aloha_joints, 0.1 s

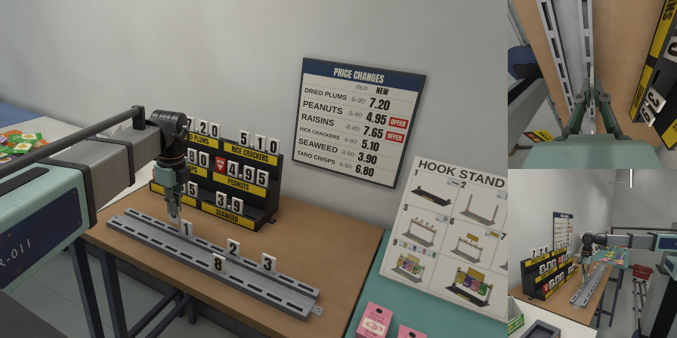R joints 73 86 102 102 0 -86 -73, 239 -636 85, 0 0 -100, -1 -100 0, 5. Torso joints 689. Base. Camera -296 -53 612, 41 -78 -46, -87 -49 5
[1.282, 1.502, 0.102, 0.102, 0.000, -1.499, -1.275, 0.05, 0.689, 0.000, 0.000, 0.000]

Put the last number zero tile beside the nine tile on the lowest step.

[1.334, 1.526, 0.115, 0.114, 0.001, -1.525, -1.328, 0.00, 0.689, 0.000, 0.000, 0.000]
